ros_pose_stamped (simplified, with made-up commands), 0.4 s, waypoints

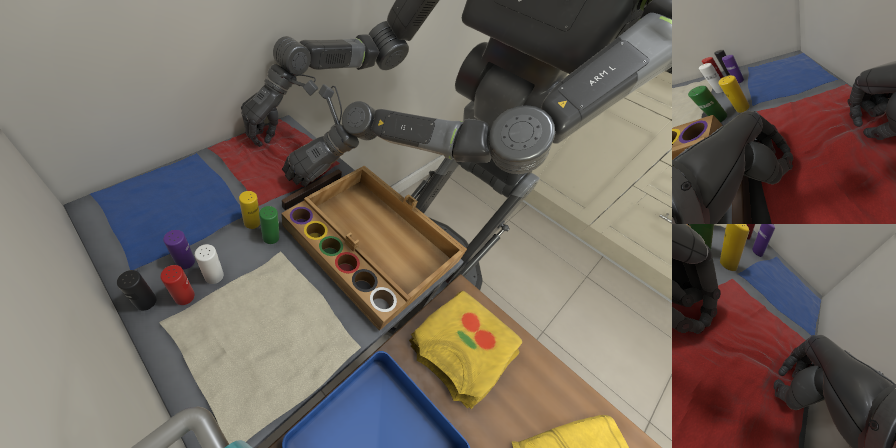R 448 -370 13, 2 0 -100, 100 0 2, 0, tips 16 36 122, 16 58 123, 6 44 72, -10 40 64, -21 39 58. L 451 -227 12, 1 -45 -89, -100 0 -2, 0, tips 17 -41 120, 18 -53 121, 6 -43 71, -10 -40 63, -21 -39 57. Base. Camera 817 289 608, -45 -43 -78, -76 64 8
right_pose: {position: {x: 0.4481, y: -0.3695, z: 0.0128}, orientation: {x: 0.707, y: 0.707, z: 0.005, w: 0.006}}
right_gripper: {position: 0.0004}
right_thumb: {thumb_x: 0.0158, thumb_y: 0.0356, thumb_z: 0.1218}
right_index: {index_x: 0.0165, index_y: 0.0583, index_z: 0.1228}
right_middle: {middle_x: 0.0065, middle_y: 0.0435, middle_z: 0.0722}
right_ring: {ring_x: -0.0096, ring_y: 0.0399, ring_z: 0.0641}
right_little: {little_x: -0.0209, little_y: 0.0389, little_z: 0.0578}
left_pose: {position: {x: 0.4513, y: -0.2267, z: 0.0116}, orientation: {x: 0.687, y: -0.689, z: 0.170, w: 0.159}}
left_gripper: {position: 0.0000}
left_thumb: {thumb_x: 0.0168, thumb_y: -0.0410, thumb_z: 0.1200}
left_index: {index_x: 0.0175, index_y: -0.0529, index_z: 0.1209}
left_middle: {middle_x: 0.0064, middle_y: -0.0432, middle_z: 0.0710}
left_ring: {ring_x: -0.0097, ring_y: -0.0399, ring_z: 0.0629}
left_little: {little_x: -0.0209, little_y: -0.0392, little_z: 0.0568}
base: {forward: 0.0000, left: 0.0000, turn_left: 0.000}

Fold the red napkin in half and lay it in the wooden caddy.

right_pose: {position: {x: 0.4487, y: -0.3690, z: 0.0128}, orientation: {x: 0.707, y: 0.707, z: 0.005, w: 0.007}}
right_gripper: {position: 0.0174}
right_thumb: {thumb_x: 0.0153, thumb_y: 0.0239, thumb_z: 0.1247}
right_index: {index_x: 0.0152, index_y: 0.0676, index_z: 0.1254}
right_middle: {middle_x: 0.0064, middle_y: 0.0436, middle_z: 0.0746}
right_ring: {ring_x: -0.0098, ring_y: 0.0401, ring_z: 0.0664}
right_little: {little_x: -0.0204, little_y: 0.0389, little_z: 0.0593}
left_pose: {position: {x: 0.4518, y: -0.2264, z: 0.0117}, orientation: {x: 0.687, y: -0.689, z: 0.170, w: 0.159}}
left_gripper: {position: 0.0169}
left_thumb: {thumb_x: 0.0148, thumb_y: -0.0234, thumb_z: 0.1250}
left_index: {index_x: 0.0149, index_y: -0.0683, index_z: 0.1257}
left_middle: {middle_x: 0.0064, middle_y: -0.0431, middle_z: 0.0748}
left_ring: {ring_x: -0.0097, ring_y: -0.0399, ring_z: 0.0656}
left_little: {little_x: -0.0214, little_y: -0.0393, little_z: 0.0596}
base: {forward: 0.0002, left: -0.0001, turn_left: 0.001}
